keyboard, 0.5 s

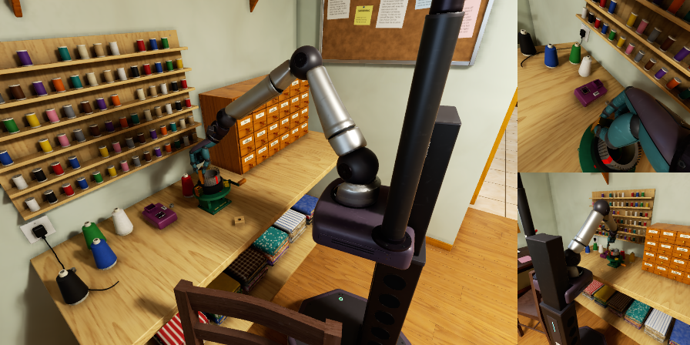R -268 489 912, -5 96 -27, -98 0 19, 2, tips 16 35 124, 16 59 125, 7 45 62, -10 43 56, -22 42 51. Base. Camera 708, -3 49 87, 100 7 0

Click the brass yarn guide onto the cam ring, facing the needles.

> a19 r1 w10 e18 x2
